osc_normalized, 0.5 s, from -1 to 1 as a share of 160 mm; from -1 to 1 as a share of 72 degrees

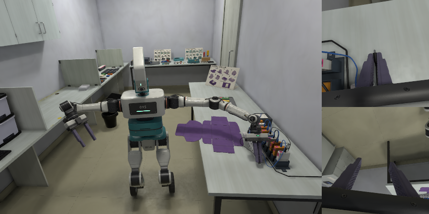R 427 -330 213, 33 47 -82, -82 57 0, 70. L 513 714 45, 57 -6 -82, -10 -99 -1, 9. Base. Camera 1431 111 860, -91 2 -40, 4 100 -6

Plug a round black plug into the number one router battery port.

[0.000, 0.000, 0.000, 0.000, 0.000, 0.000, -0.09, -0.236, 0.081, 0.708, 0.128, 0.090, -0.050, 1.00, 0.000, 0.000, 0.000]
